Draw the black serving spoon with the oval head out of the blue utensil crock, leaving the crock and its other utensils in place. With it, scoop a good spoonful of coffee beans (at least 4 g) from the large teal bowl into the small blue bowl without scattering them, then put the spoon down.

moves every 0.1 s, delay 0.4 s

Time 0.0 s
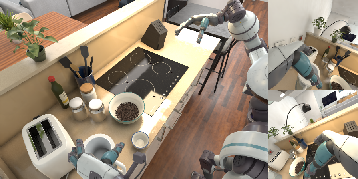C549 R572615451437555445437505577119t521486652i530630654m506630655e709660483 L469632305495563577600509499119t521513652i530370654m506370654e525702213

hold
R500498500 L500498500
R501492500e498495500 L500492500e502491497
R501485499e498488500 L501484499e503483495
R501477499501500501500e498482499 L501477499500500501500e504476495
R501473499e496479500 L501473499e502473495
R501469500e494477501 L501469499e501469495
R501471500e495477500 L501472499501500500500e502471496
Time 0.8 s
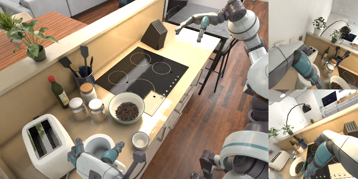C549 R573610451437554445437505577119t521486652i530630654m506630655e708657483 L469627305495563578600509499119t521513652i530370654m506370654e525698212

R501475499e498478499 L500475500e503475497
R501477499e501478498 L501477500e503477499
R501476499500500501500e502477497 L501477500e503477500
R501475500e502476497 L501475499e503475499
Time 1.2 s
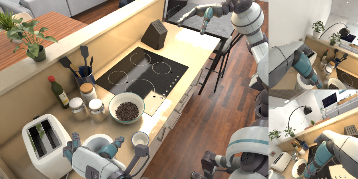C549 R573599451436554445437504577119t521486652i530630654m506630655e706648483 L469617304495563578600510499119t521513652i530370654m506370654e526686210

R500477500e502476497 L500476499e504476499
R500477500e503476496 L500478500e505476499
R500477499e503475495 L500478500e506477499
R500477500e503475495 L500477500e506475498
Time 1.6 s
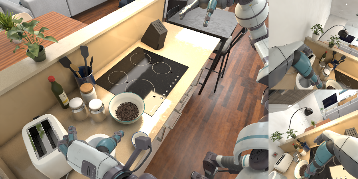C549 R573589451436554445437504577119t521486652i530630654m506630655e707639482 L470606304495562578600510498119t521513652i530370654m506370654e527676210

R499482501e503477494 L499481500e507477498
R498488502500501499500e506480493 L498488501e509482499
R497497502e505487494 L498497502499500499500e508489499
R497503502499500499500 L497503502
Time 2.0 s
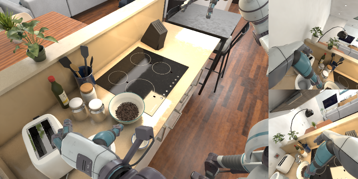C549 R573579450436554445436504577119t521486652i530630654m506630655e708629480 L470597304495562578600510498119t521513652i530370654m506370654e529665209

L498505501
hold
hold
hold
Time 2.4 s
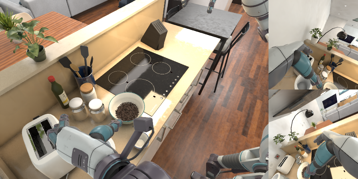C549 R572578451437554444437506577119t521486652i530630654m506630655e710624478 L469595305496563578600508498119t521514652i530370654m506370654e532660209

L499501510499499501500t500498501i500502501m500503500
L496504523497499501500t500494501i500506501m500506500
L492508539495500502500t500491501i500509501m500509500
L489510548495500502500t500490501i500510500m500511500
